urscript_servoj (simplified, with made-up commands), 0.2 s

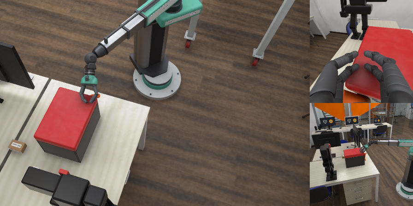R joints 69 130 158 51 -47 29, 509 -826 284, 77 -44 -46, -49 -87 0, 12, tips 18 -14 147, 18 14 147, -18 14 146, -18 -13 146. Torso joints 816. Camera 1408 -1009 1870, -39 29 -87, 48 87 7
servoj([1.2124, 0.130, 0.158, 0.8940, -0.8216, 0.5024])
rq_move(230)
set_thumb([0.018, -0.014, 0.147])
set_index([0.018, 0.014, 0.147])
set_middle([-0.018, 0.014, 0.146])
set_ring([-0.018, -0.013, 0.146])
set_torso([0.816])

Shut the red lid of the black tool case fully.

servoj([1.2113, 0.130, 0.159, 0.8790, -0.8260, 0.5114])
rq_move(229)
set_thumb([0.018, -0.015, 0.147])
set_middle([-0.018, 0.014, 0.147])
set_ring([-0.018, -0.017, 0.148])
set_torso([0.815])
